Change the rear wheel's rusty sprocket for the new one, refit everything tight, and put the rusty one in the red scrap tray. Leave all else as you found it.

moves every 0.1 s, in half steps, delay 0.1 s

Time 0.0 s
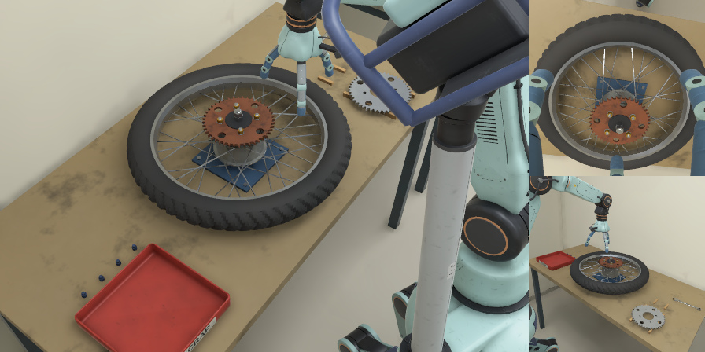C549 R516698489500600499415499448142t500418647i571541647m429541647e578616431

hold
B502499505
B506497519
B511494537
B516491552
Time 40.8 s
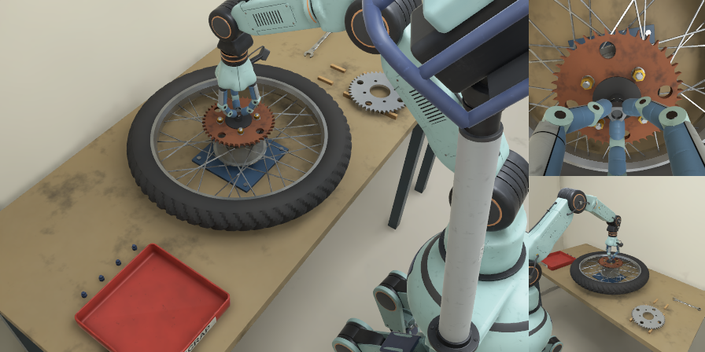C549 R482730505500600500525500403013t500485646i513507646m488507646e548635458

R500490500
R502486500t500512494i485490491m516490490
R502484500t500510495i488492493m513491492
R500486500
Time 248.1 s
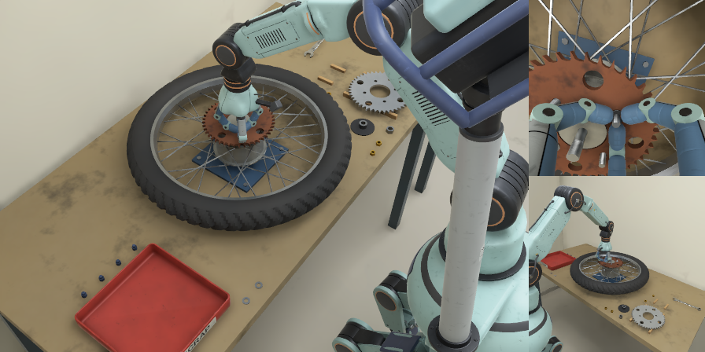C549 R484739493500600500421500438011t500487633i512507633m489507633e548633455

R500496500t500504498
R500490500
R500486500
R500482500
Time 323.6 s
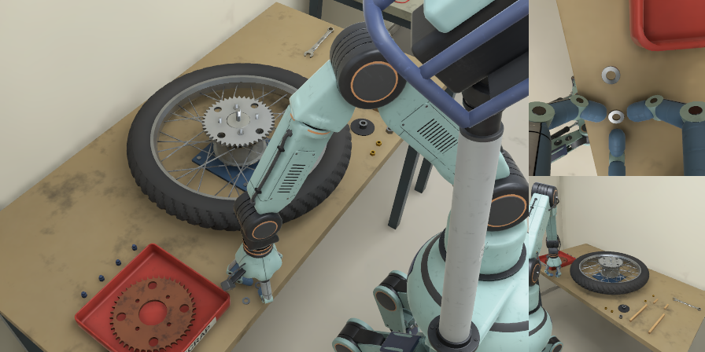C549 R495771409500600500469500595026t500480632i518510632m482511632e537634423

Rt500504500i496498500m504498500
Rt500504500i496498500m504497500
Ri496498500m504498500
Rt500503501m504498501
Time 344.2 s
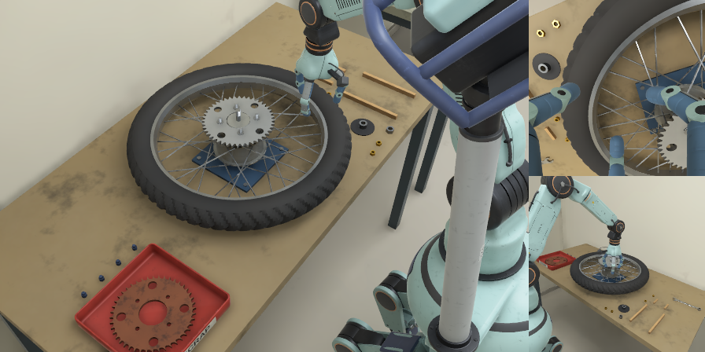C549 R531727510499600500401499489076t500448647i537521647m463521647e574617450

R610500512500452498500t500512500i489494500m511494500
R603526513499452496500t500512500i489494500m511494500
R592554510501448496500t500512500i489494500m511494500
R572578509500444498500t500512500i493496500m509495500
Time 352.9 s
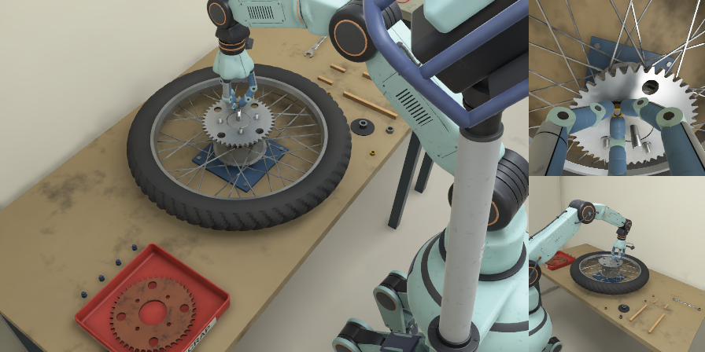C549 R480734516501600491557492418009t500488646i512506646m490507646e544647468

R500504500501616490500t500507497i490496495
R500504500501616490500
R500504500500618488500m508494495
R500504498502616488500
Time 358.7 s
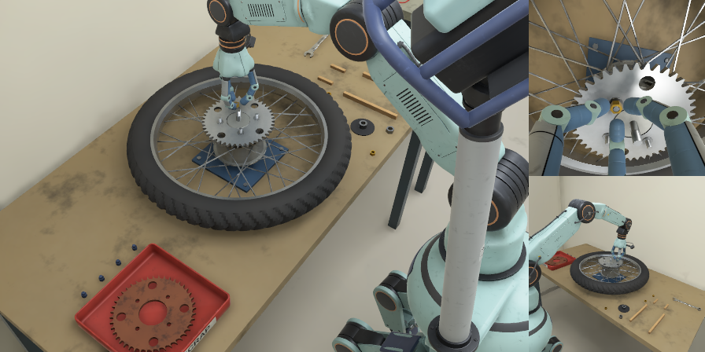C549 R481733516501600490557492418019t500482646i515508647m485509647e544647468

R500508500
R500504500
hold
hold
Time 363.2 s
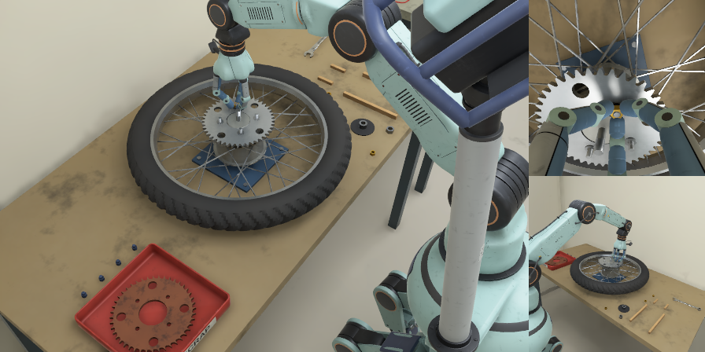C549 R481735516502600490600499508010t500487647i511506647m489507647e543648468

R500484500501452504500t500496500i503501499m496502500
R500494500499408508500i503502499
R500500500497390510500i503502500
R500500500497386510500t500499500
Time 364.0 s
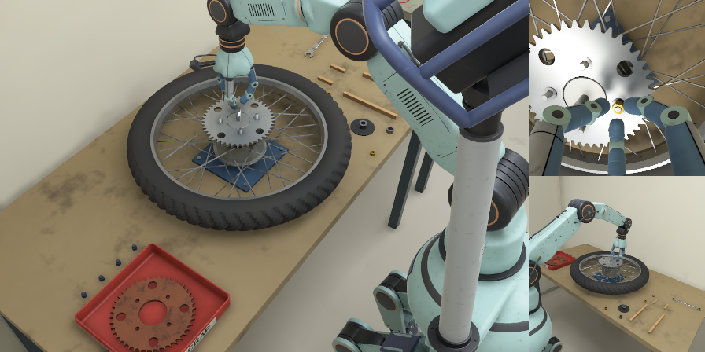C549 R481732516501600491515509599019t500483647i515509647m485509647e544646468

R500500500497384510500
R500500500497386510500
R500500500499386510500
R500500500499386510500
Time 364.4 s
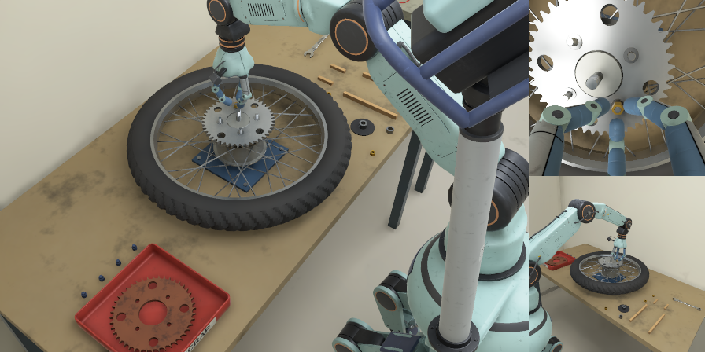C549 R481732516501600490434508574019t500483647i515509647m485509647e544647468

R500500500499386510500
R500500500497386508500
R500500500497384508500
R500500500499386510500
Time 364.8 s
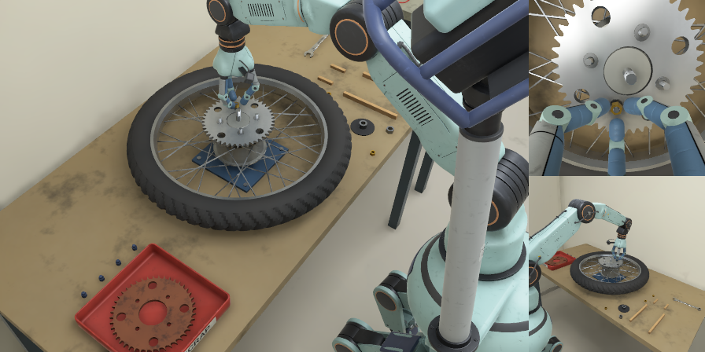C549 R481732516502600490400501497019t500483647i515509647m485509647e544647468

R500500500499384510500
R500500500497386510500
R500500500497384510500
R500500500499386510500
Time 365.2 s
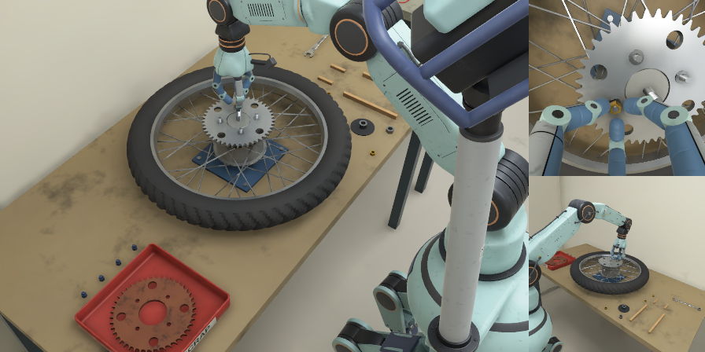C549 R481732516501600490438493422019t500483647i515509647m485509647e544647468

R500500500499386510500
R500500500499384510500
R500500500499386510500
R500502500499392508500
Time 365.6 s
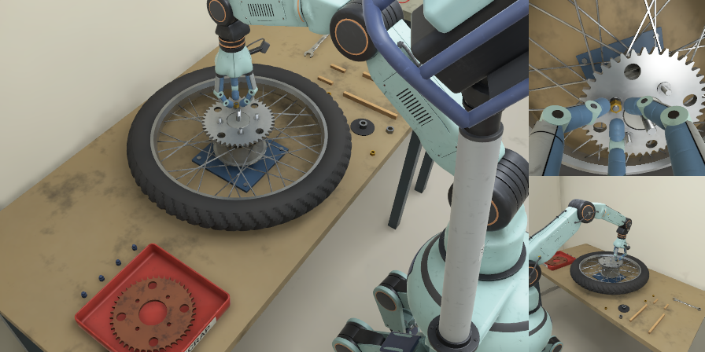C549 R481732516501600491520491403019t500483647i515509647m485509647e544647468

R500508500499434506500
R500516500498476502500
R500514500
R500510500
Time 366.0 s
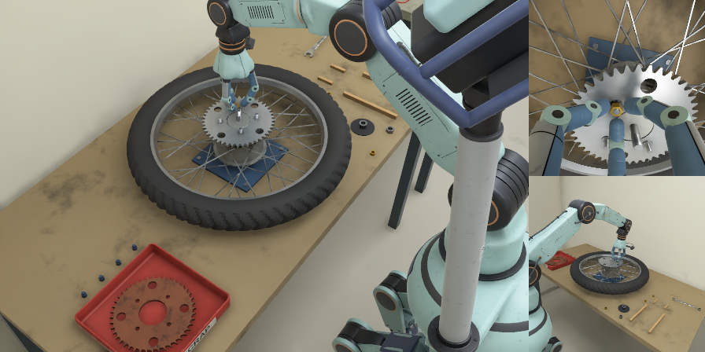C549 R481735516501600490558491419019t500483647i515509647m485509647e544647468

hold
hold
hold
Rt500505500i496498500m505497500
hold
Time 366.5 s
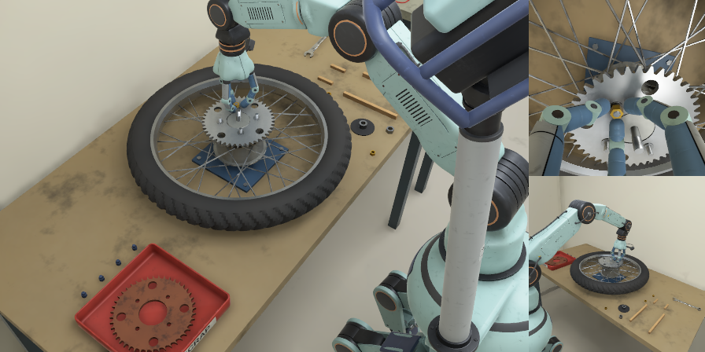C549 R481735516501600490557491419019t500483646i515509647m485508647e543647468

Ri495498500m505497499
Rt500499500i495497500m506497499
Rt500501500i499499500m502499499
Rt500504498i496497497m506497497
Rt500508497i492496495m509495495
Rt500509496i490495494m510494494
R500500500500526498500
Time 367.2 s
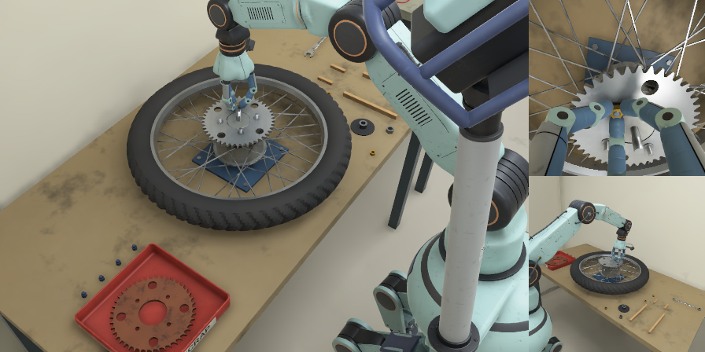C549 R481735516501600490557491418009t500487646i511506647m490506647e543647468

R500500500501572494500t500507497
R500500500503604490500
R500500500503612490500
R500500500501614490500
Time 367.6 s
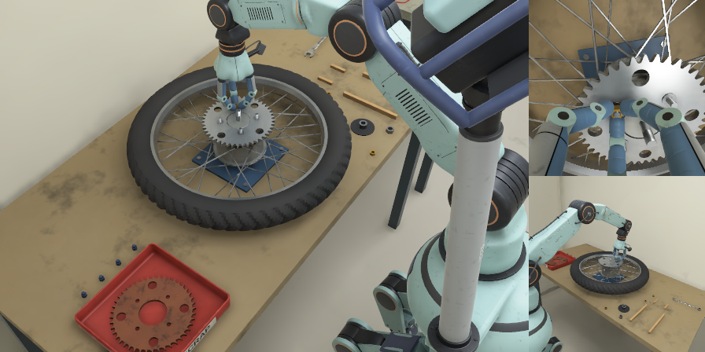C549 R481735516501600491514491401008t500487646i511506646m490506647e543648468

R500500500501614490500
R500502500501612490500
R502500500503614490500
R502500498503614490500
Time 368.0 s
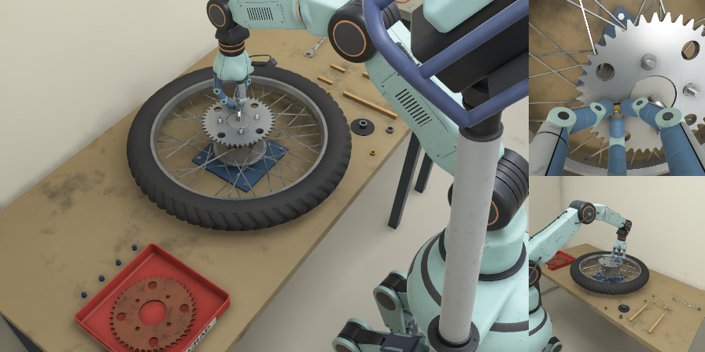C549 R480735516501600490433494426008t500487646i511506646m490506647e543648468

R500500498501614490500
R502500498501616490500
R502502498501614490500
R500502498501614490500m508492495
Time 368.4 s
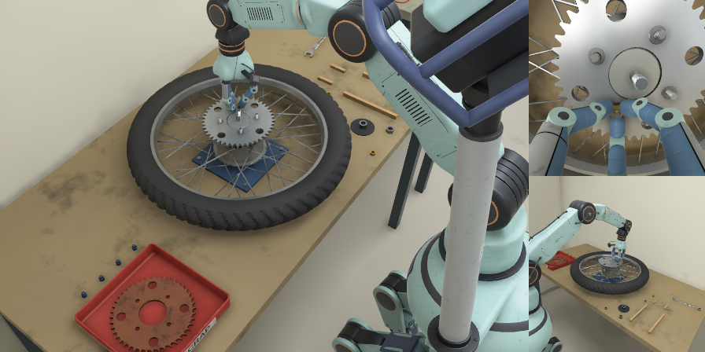C549 R481735516501600491400502504009t500487646i511506646m490507646e543648468

R500500498501616490500
R500500498503614490500
R500502498503614490500
R500502498501614492500
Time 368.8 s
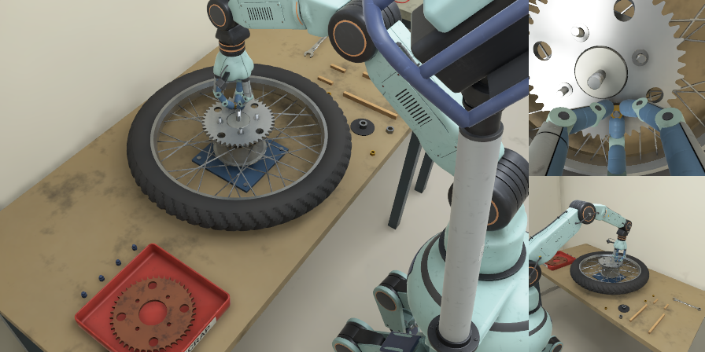C549 R481735516502600491438508578008t500487647i511506646m490506646e543648468

R500500498501614492500
R500500498501616490500
R500500498501614490500
R500502498501614490500
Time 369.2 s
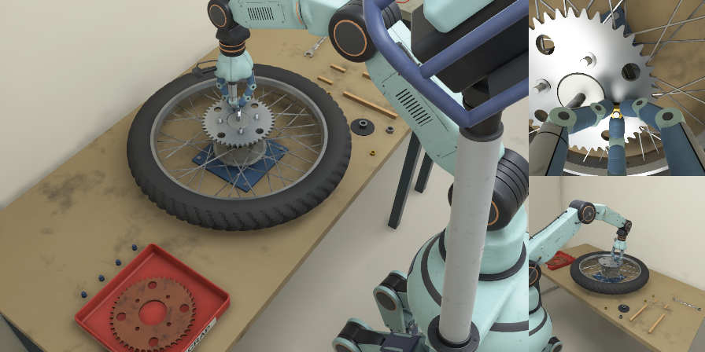C549 R481735516501600491521509597008t500487647i511506646m490506646e543648468

R500502498503614490500
R500500498503614490500
R498500498501614492500
R498500498501588494500
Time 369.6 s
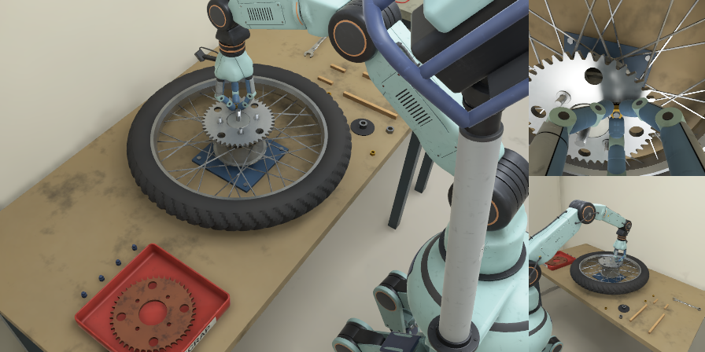C549 R481735516502600491588503547008t500487647i511506646m490506647e543648468

R500500500501542496500
hold
Ri493497497m507493496
Rt500505497i494498497m505494496
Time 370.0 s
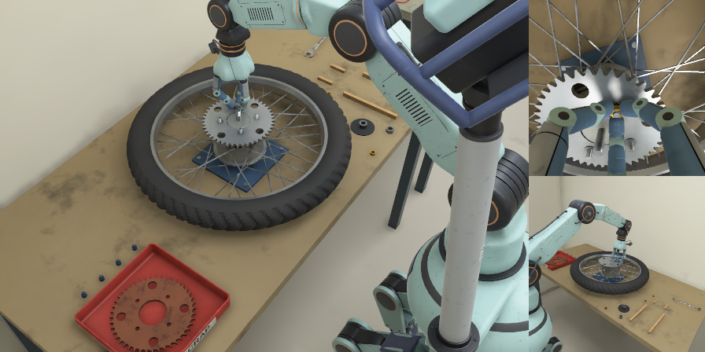C549 R481735516501600491600499508008t500487646i511506646m490506647e543647468

Rt500503499i497499499m503497499
Rt500501500i500499500m501500500
R500494500t500498500i502501500m499501500
R500484500t500496500i504502500m497502499
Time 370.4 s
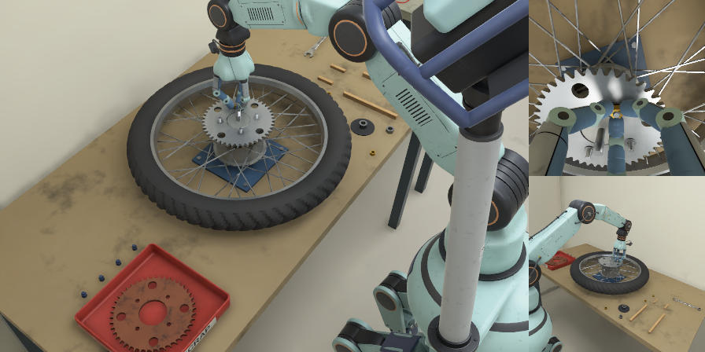C549 R481735516501600491600499509010t500487647i511506646m489506647e543647468

R500482500498474502500
R500490500499428506500i502501500m496502500
R500498500499398508500t500499500
R500500498497388510500
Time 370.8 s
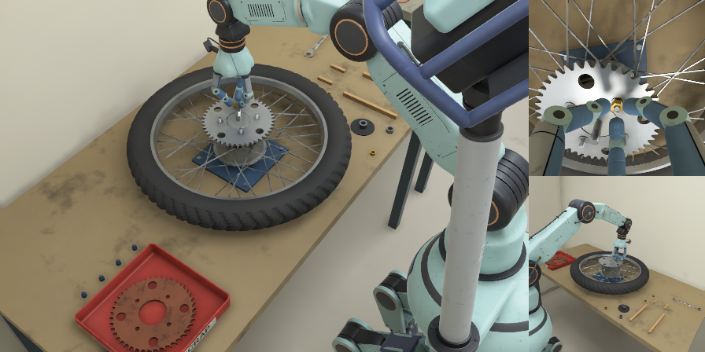C549 R481733516501600491594502534017t500483647i515508646m486508647e544647468

R500500500497384510500i501501500m500501500
R500500500497386510500
R500500500497386510500
R500500500499386510500
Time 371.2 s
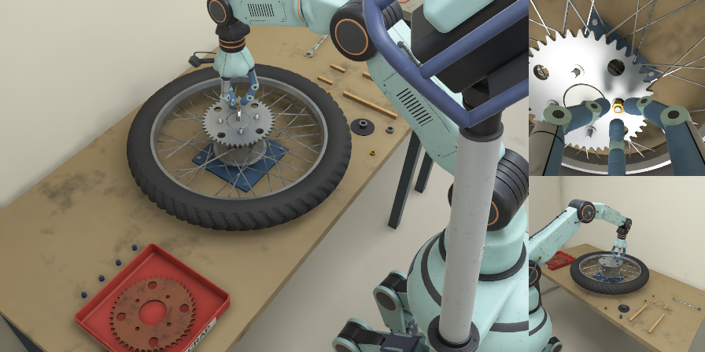C549 R481733516501600490536509593019t500483647i515509646m485509647e544647468

R500500500499386510500
R500500500499386508500
R500500500497386508500
R500500500497386510500
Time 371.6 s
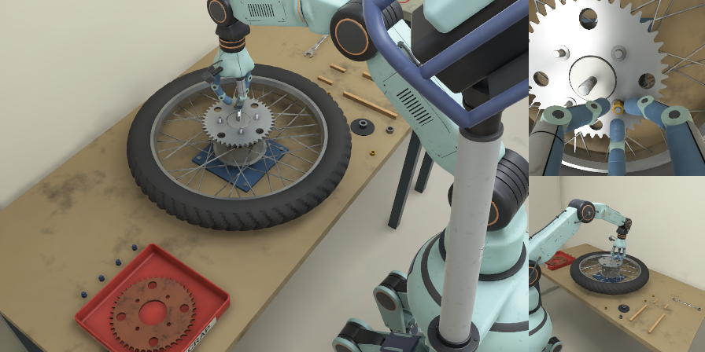C549 R481733516501600491452509587019t500483647i516509646m485509647e544647468

R500500500497386510500
R500500500499386510500
R500500500499384510500
R500500500499386510500
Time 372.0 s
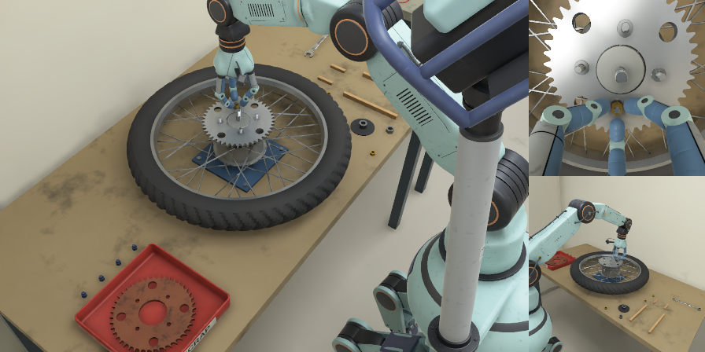C549 R481733516501600491402503519019t500483647i516509646m485509647e544647468

R500500500497386510500
R500500500497386508500
R500500500499386508500
R500500500499386510500
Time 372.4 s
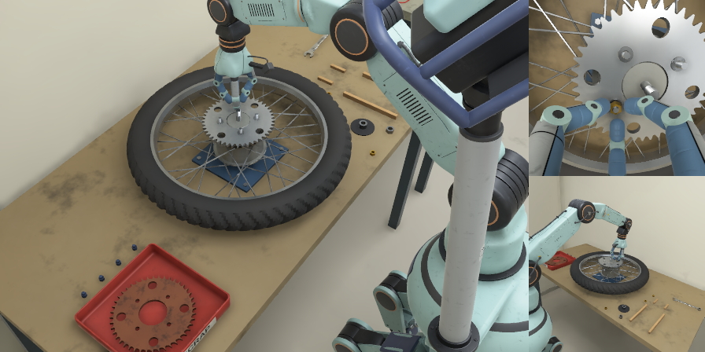C549 R481733516501600490422495437019t500483647i516509646m485509647e544647468

R500500500497386510500
R500500500497384510500
R500500500499386510500
R500500500499386510500
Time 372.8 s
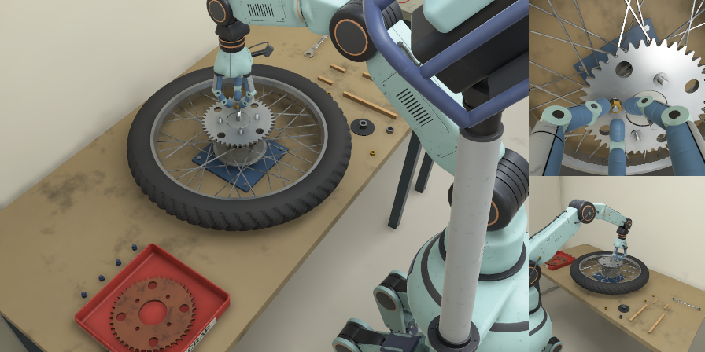C549 R481733516502599490498490401019t500483647i516509646m485509647e544647468

R500504500499412508500
R500514500499458504500
R500516500
R500512500
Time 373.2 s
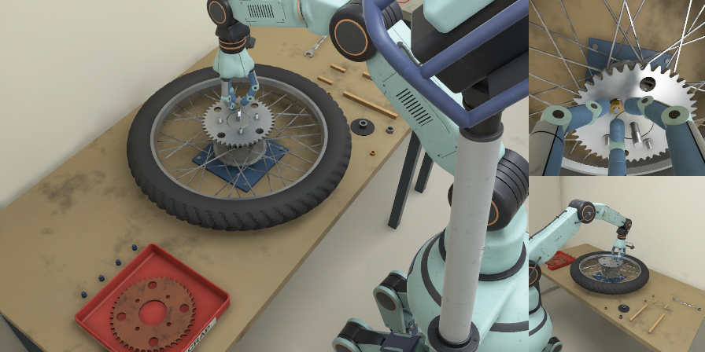C549 R481734516501600490557491418019t500483647i516509646m485509647e544647468

R500506500
Rt500499500
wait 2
Rt500504501i496498501m505497500
hold
